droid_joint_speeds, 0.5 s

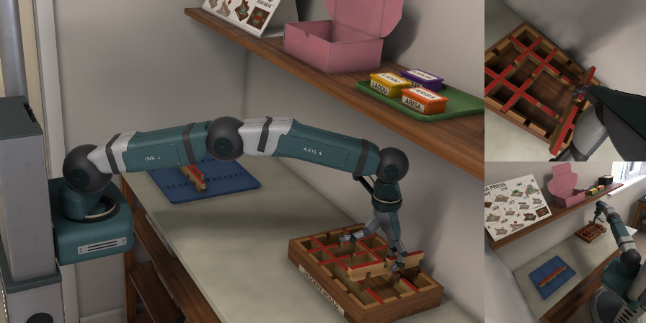R joints 35 64 35 78 -27, 594 -379 135, -56 6 -83, 82 -14 -56, 96, tips 15 -36 106, 24 129 107, 3 131 108. Torso joints 616. Base. Camera -214 -1279 908, 42 80 -42, 89 -45 5

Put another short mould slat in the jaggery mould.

[-0.01, 0.05, -0.03, -0.01, 0.04, 0.00, 0.000, 0.000, 0.000, 0.000, 0.000, 0.000, 0.002, -0.002, -0.002, 0.000, 0.000, 0.000, 0.000]
